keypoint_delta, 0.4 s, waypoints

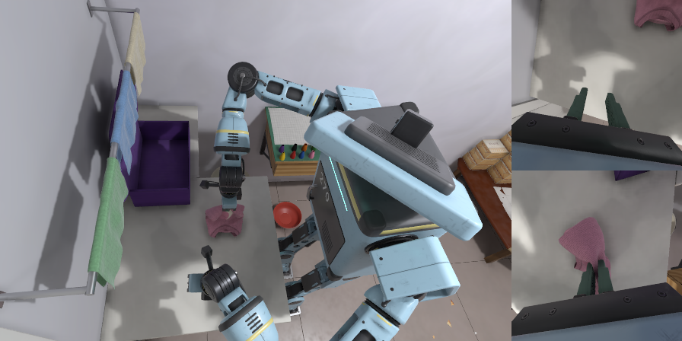R 29 1025 524, 0 100 0, -11 0 99, 7. L -40 979 236, -28 93 22, 96 26 12, 34. Base. Camera 1139, 11 82 56, 99 -13 0

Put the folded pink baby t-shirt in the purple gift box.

R489566606505489450507499440 L500501500500499500500499500 B500500500
